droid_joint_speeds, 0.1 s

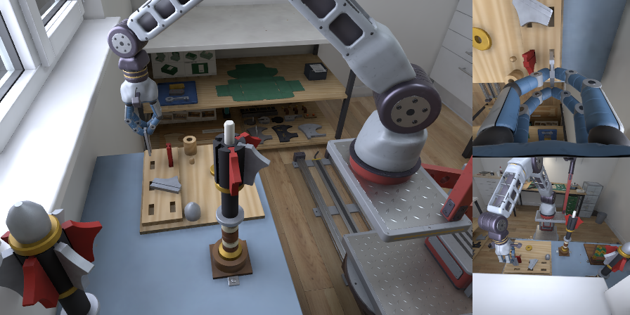R joints 19 43 83 0 55 -20, 909 -209 148, -1 1 -100, 100 1 -1, 2, tips 18 -7 145, 18 11 145, -18 5 145, -18 -5 145. Torso joints 364. Base. Camera 790 617 686, -13 -77 -63, -99 16 1

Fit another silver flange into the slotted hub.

[-0.11, -0.40, 0.27, 0.00, 0.14, 0.12, 1.00, 0.000, 0.000, 0.000, 0.000, 0.000, 0.000, 0.000, 0.000, 0.000, 0.000, 0.000, 0.000, 0.000, 0.000, 0.000, 0.00]
